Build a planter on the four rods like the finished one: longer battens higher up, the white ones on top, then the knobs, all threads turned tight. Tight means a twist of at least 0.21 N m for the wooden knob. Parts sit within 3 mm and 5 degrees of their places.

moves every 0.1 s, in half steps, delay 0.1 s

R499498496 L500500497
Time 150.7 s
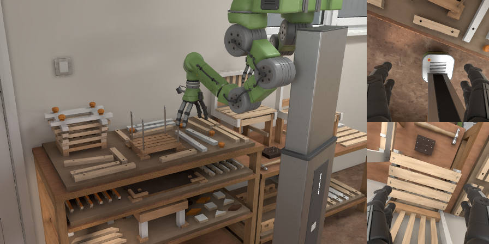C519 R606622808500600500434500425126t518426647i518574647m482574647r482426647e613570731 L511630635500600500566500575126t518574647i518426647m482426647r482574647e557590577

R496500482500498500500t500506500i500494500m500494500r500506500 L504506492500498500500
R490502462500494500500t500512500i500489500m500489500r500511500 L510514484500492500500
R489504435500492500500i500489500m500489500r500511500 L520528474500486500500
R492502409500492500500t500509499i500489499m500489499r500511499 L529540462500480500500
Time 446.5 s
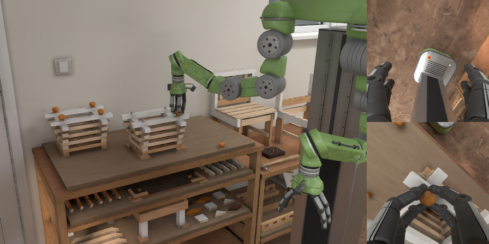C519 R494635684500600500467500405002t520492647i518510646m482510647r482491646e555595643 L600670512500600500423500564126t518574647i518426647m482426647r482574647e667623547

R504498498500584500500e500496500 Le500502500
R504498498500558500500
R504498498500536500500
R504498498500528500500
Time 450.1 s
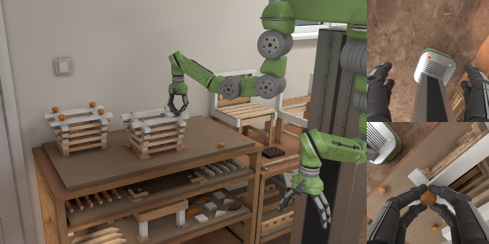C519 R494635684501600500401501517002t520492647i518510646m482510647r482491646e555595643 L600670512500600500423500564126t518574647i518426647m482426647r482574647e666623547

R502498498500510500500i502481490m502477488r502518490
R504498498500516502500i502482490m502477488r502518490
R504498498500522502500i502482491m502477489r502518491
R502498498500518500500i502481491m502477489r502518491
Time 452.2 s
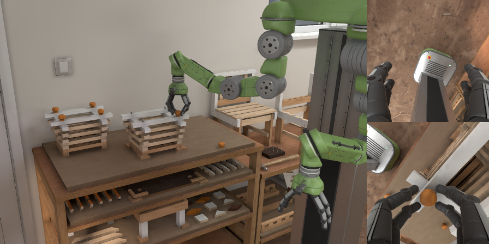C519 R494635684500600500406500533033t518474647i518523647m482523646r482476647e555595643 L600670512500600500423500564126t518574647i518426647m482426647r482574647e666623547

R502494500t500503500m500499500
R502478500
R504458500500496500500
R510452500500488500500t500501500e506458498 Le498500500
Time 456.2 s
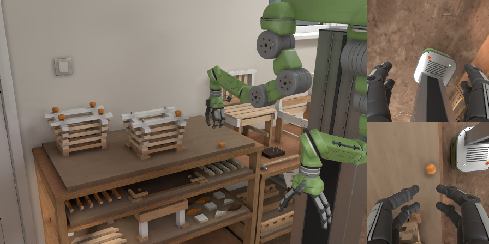C519 R541654689500600499548499412030t518477647i518523647m482523646r482476647e585600628 L600670512500600500423500564126t518574647i518426647m482426647r482574647e666624547

R524522501500464500500
R526522501500464500500
R526520503500464500500
R526520503500464500500
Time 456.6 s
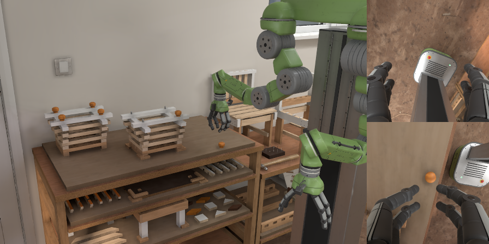C519 R546659690500600500570500429030t518477647i518523647m482523646r482476647e587601625 L600670512500600500423500564126t518574647i518426647m482426647r482574647e666624547

R524520501500464500500
R520516501500472500500
R514512499500480500500
R508506500
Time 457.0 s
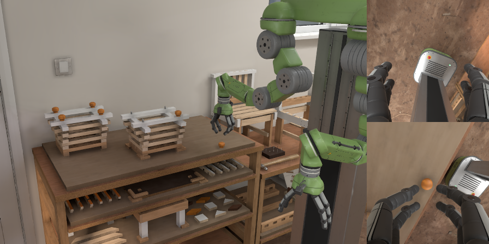C519 R551663691500600499585500447030t518477647i518523647m482523646r482476647e588601624 L600670512500600500423500564126t518574647i518426647m482426647r482574647e666624547

hold
R502498500502500500500
hold
hold
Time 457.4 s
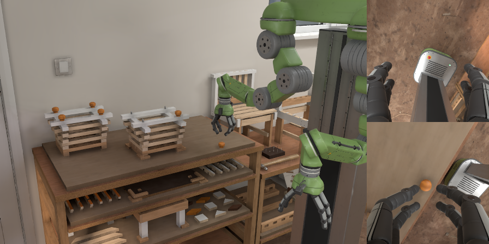C519 R551664691500600500586500449030t518477647i518523647m482523646r482476647e589601623 L600670512500600500423500564126t518574647i518426647m482426647r482574647e666624547

hold
hold
R500500500
R498500502
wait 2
R502500498
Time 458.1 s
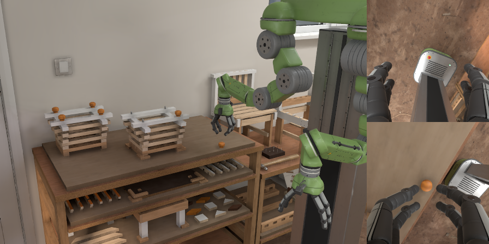C519 R551664691500600500586500449030t518477647i518523647m482523646r482476647e588601624 L600670512500600500423500564126t518574647i518426647m482426647r482574647e666624547

hold
R500512500
R498532500500498500500
R498550500
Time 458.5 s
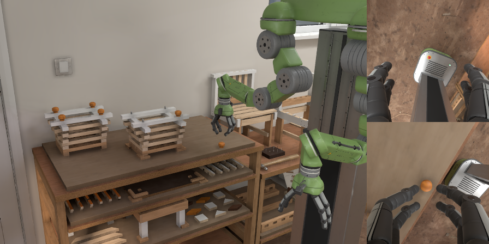C519 R551665691500600500586500449030t518477647i518523647m482523646r482476647e589602624 L600670512500600500423500564126t518574647i518426647m482426647r482574647e666624547

R498562500
R498558500
R500542500
R500524498
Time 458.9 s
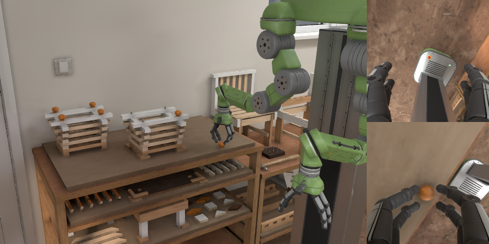C519 R551677691500600500587499450030t518477647i518523647m482523646r482476647e588606625 L600670512500600500423500564126t518574647i518426647m482426647r482574647e666624547

hold
hold
hold
hold
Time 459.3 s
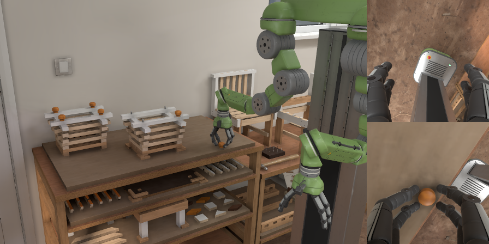C519 R550680691500600500587500450030t518477647i518523647m482523646r482476647e588607624 L600670512500600500423500564126t518574647i518426647m482426647r482574647e666624547

Rt500506500i500495500m500495500r500505500
hold
Rt500506500i500495500m500495500r500505500
Rt500506500i500495500m500495500r500505500
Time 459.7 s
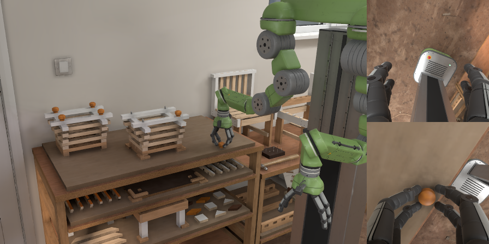C519 R550680691500600500587500450021t518482647i518520647m482519647r482480647e588607624 L600670512500600500423500564126t518574647i518426647m482426647r482574647e666624547

Rt500506500i500495500m500495500r500505500
Rt500506500i500495500m500495500r500505500
Rt500506500i500495500m500495500r500505500
Rt500501500i500495500m500499500r500505500
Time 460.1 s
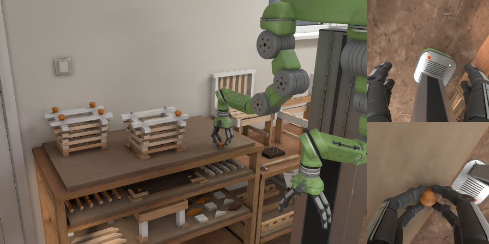C519 R550680691500600500587500450010t518488647i518515647m482515647r482485647e588607624 L600670512500600500423500564126t518574647i518426647m482426647r482574647e666624547

Ri500499500m500501500r500505500
Rt500504498i500496498m500496498r500503498
Rt500509497i500492497m500490497r500507497
Rt500511496i500487495m500484494r500511495
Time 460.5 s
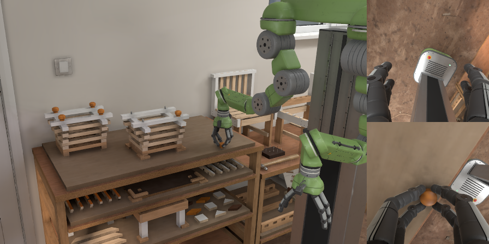C519 R550680691500600500587500450008t518489647i518513647m482515647r482488647e588607624 L600670512500600500423500564126t518574647i518426647m482426647r482574647e666624547

R500486500500498500500t500510496i500486494r500512495
R498464498500496500500m500486494r500513494
R486442495500490500500i500489495
R470426489500480500500
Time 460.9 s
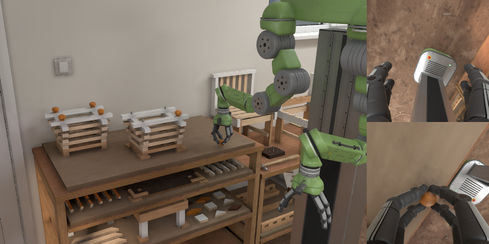C519 R550677691500600500587500451000t520493646i518510646m482512646r482488646e588606624 L600670512500600500423500564126t518574647i518426647m482426647r482574647e666624547

R457424484498470500500m500488495
R451432480498466500500
R447440480500464500500e484486513
R445444480500462500500e481494515
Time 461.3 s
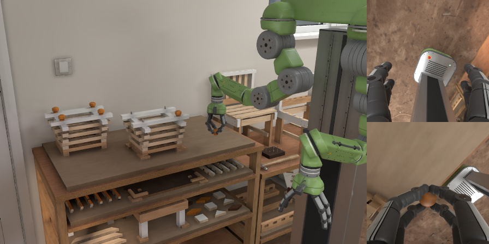C519 R540660687500600500596500473000t520495645i518509645m482511646r482488646e587601625 L600670512500600500423500564126t518574647i518426647m482426647r482574647e666624547

R445444480498462500500e477492517
R447444480498462500500e475490519
R447444480500462500500e473492519 Le500498500
R445444480500464500500e469484519
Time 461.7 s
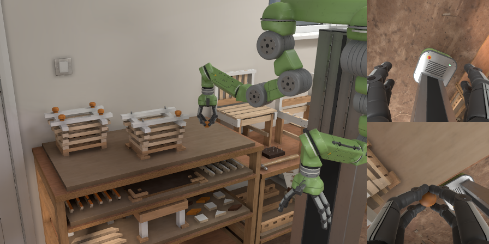C519 R528648683501600500600499501000t520495645i518509645m482511646r482488646e582599628 L600670512500600500423500564126t518574647i518426647m482426647r482574647e666624547

R445444480498464500500e467480519
R447446482498462500500e467478517
R447452482500462502500e467480515
R447458480500464502500e466478513
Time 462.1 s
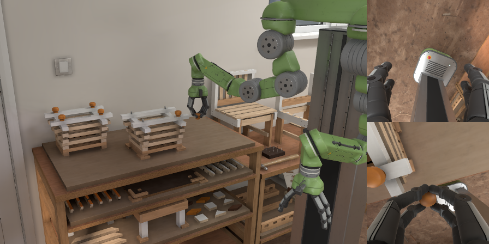C519 R516636679501600500596499529000t520495645i518509645m482511646r482488646e575595632 L600670512500600500423500564126t518574647i518426647m482426647r482574647e666623547

R447466478498464500500
R447472478500462500500
R447478480500462502500
R447482480500462502500
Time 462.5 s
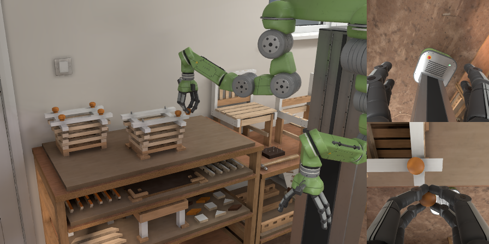C519 R504630674501600500584499555000t520495645i518509645m482511646r482488646e567590634 L600670512500600500423500564126t518574647i518426647m482426647r482574647e667623547

R447488480500462500500
R449494480500464500500
R449498480500464502500
R447500478498462502500
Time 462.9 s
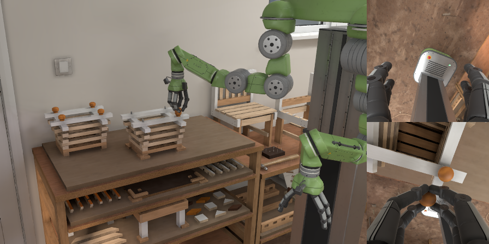C519 R493628670501600500565499576000t520495645i518509645m482511646r482488646e559586636 L600670512500600500423500564126t518574647i518426647m482426647r482574647e667623547

R447500480500462502500
R447502480500464502500
R449502480500464502500
R449502480500462502500
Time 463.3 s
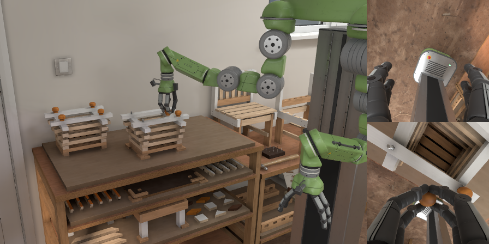C519 R481629666501600500542499591000t520495645i518509645m482511646r482488646e550583636 L600670512500600500423500564126t518574647i518426647m482426647r482574647e667623547

R449502480500462502500
R449502480500464502500
R455502482500468502500
R467502485500474502500
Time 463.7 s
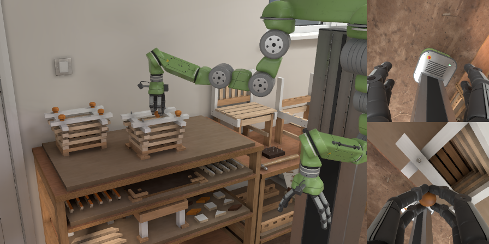C519 R469630661501600500515500599000t520495645i518509645m482511646r482488646e541580636 L600670512500600500423500564126t518574647i518426647m482426647r482574647e667623547

R482500489500484502500
R494498496500494502500
R502496500500498502500
hold
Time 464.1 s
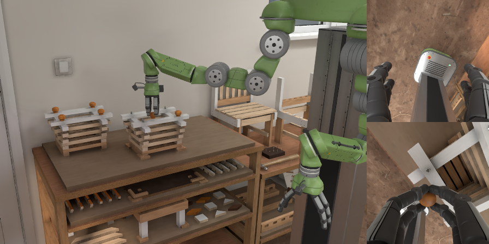C519 R465630660501600500505500600000t520495645i518509645m482511646r482488646e537579636 L600670512500600500423500564126t518574647i518426647m482426647r482574647e667623547

hold
hold
hold
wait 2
R484496501
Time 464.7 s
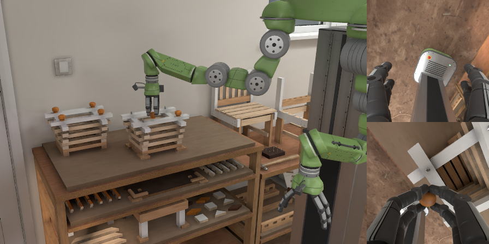C519 R465630660500600500504500600000t520495645i518509645m482511646r482488646e537579636 L600670512500600500423500564126t518574647i518426647m482426647r482574647e667623547

R462496501
R452498504
R454500502
R468500501
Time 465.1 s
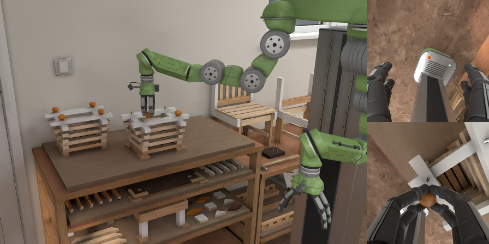C519 R459630660501600500505500600000t520495645i518509645m482511646r482488646e531576638 L600670512500600500423500564126t518574647i518426647m482426647r482574647e667623547

R484500501
R496502500
R502506498
R504510498
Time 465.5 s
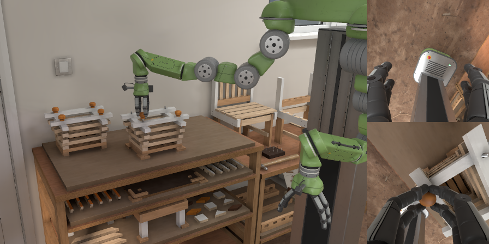C519 R453631661501600500505500600000t520495645i518509645m482511646r482488646e526574638 L600670512500600500423500564126t518574647i518426647m482426647r482574647e667623548

R502512498
R502512500
R502508500
R504504500
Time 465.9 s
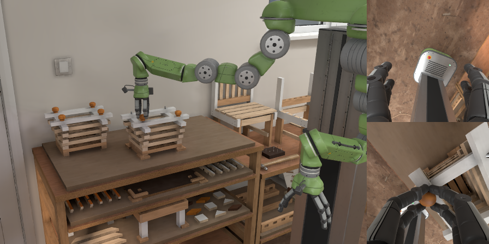C519 R453634660500600500504500600000t520495645i518509645m482511646r482488646e526576638 L600670512500600500423500564126t518574647i518426647m482426647r482574647e667623547

hold
hold
R504498498500532502500t498508496i500487494m500484493r500516493
R504498498500568502500i500486494r500517493
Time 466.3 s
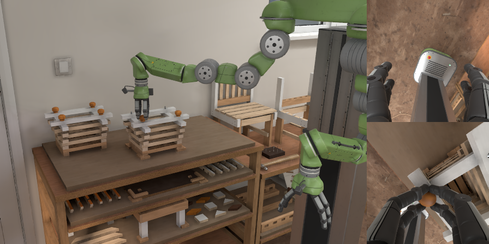C519 R453634661500600500505500600000t520495645i518509645m482511646r482488646e526576638 L600670512500600500423500564126t518574647i518426647m482426647r482574647e667623548

R504498500500590500500i500486493
R502498498500600500500
R502498498500604500500
R502498498500606502500
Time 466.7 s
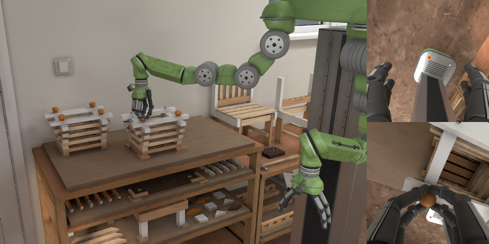C519 R453634661501600500569500573000t520496645i518509645m482511646r482489646e526579638 L600670512500600500423500564126t518574647i518426647m482426647r482574647e667623548

R502498498500606502500
R502498498500606500500
R502498498500606500500
R502498498502606500500
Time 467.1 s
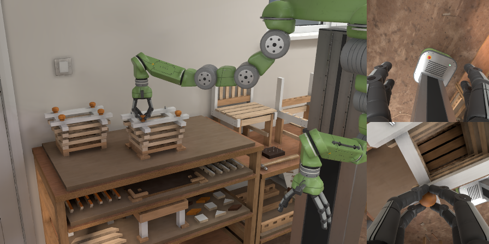C519 R453634661500600499600500502000t520496645i518509645m482511646r482489646e526582639 L600670512500600500423500564126t518574647i518426647m482426647r482574647e667623547

R502498498502606500500
R500498498500606500500
R500498498500604500500
R500498498500604500500
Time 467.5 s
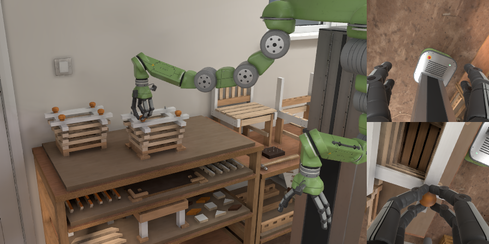C519 R453634661500600499572500431000t520496645i518509645m482511646r482489646e526585639 L600670512500600500423500564126t518574647i518426647m482426647r482574647e667623547

R500498500502606500500
R500498500502606500500
R500498500500606500500
R500498500500606500500
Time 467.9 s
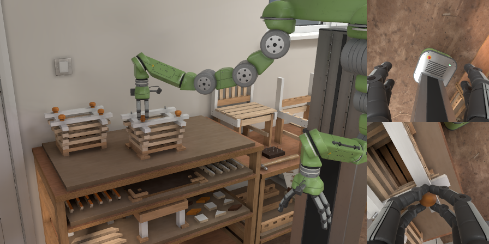C519 R453634660500600500502500400000t520496645i518508645m482511646r482489646e525588639 L600670512500600500423500564126t518574647i518426647m482426647r482574647e667623547

R500498500500606500500
R500498500500606500500
R502498500500606500500
R502498502500606500500
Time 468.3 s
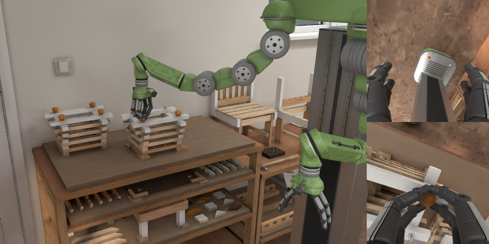C519 R453635660500600500430500428000t520498644i518508645m482510645r482489646e525589639 L600670512500600500423500564126t518574647i518426647m482426647r482574647e667623547

R502498502500606500500
R502498502500604500500
R504498502500606500500
R504498500500606500500
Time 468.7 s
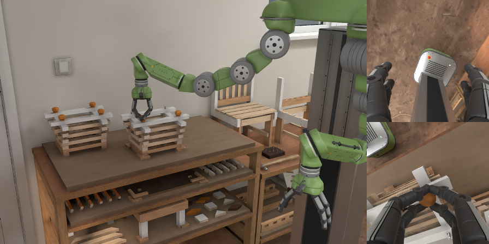C519 R453635660500600501400500499000t520499644i518508645m482510646r482489646e525590639 L600670512500600500423500564126t518574647i518426647m482426647r482574647e667623547

R504498500498606502500
R504498500498604502500
R504498500500594500500
R504498500500580500500
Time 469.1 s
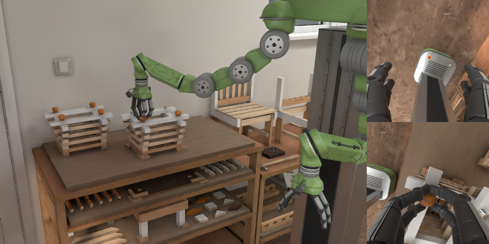C519 R453635661500600500428500569000t520499644i518508645m482510646r482489646e525591639 L600670512500600500423500564126t518574647i518426647m482426647r482574647e667623548

R504498500500548502500
hold
R504498498500502500500
hold
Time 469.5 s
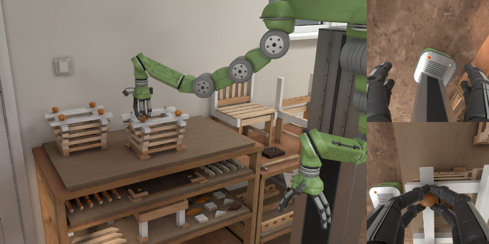C519 R453635661500600501451500587000t520499644i518508645m482510646r482489646e524591639 L600670512500600500423500564126t518574647i518426647m482426647r482574647e667623548

hold
Ri500487494r500517492
Rt499499499i500492496m500490495r500511494
Rt499490502i500503500m500500499r500501499
R504498500500492502500t499483503i500510502m500508501r500493501
R504496498498464500500t499482503i500512502m500509501r500493501
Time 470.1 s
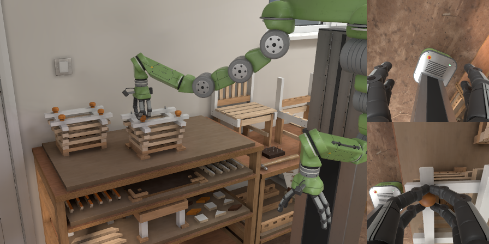C519 R452635661500600501450500587000t520496643i518509645m482512645r482487646e524591639 L600670512500600500423500564126t518574647i518426647m482426647r482574647e667623548

R504498498498434500500t498483503i500511502m500509501r500493501
R504496500500410502500i500505501m500504501
R504498500500396500500t499499500i500501500m500501500r500499500
R502496500500390500500t500503500m500499500
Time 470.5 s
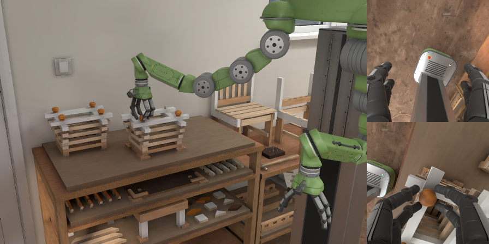C519 R453635661500600500413500549026t519478647i518520647m482520647r482480647e525591639 L600670512500600500423500564126t518574647i518426647m482426647r482574647e667623548

R502498498500388500500
R504498500500388500500
R504496500500390500500
R504496500500390500500
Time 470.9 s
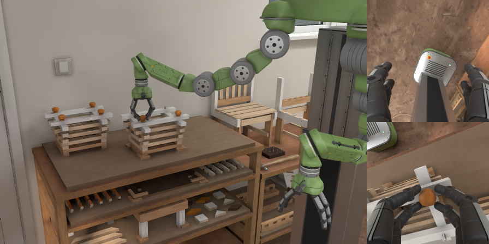C519 R453635661500600500405500469023t519481646i518520647m482519647r482480647e525590639 L600670512500600500423500564126t518574647i518426647m482426647r482574647e667623547

R502498498500388500500
R502498498500388500500
R502498498500390500500
R504498500500390500500
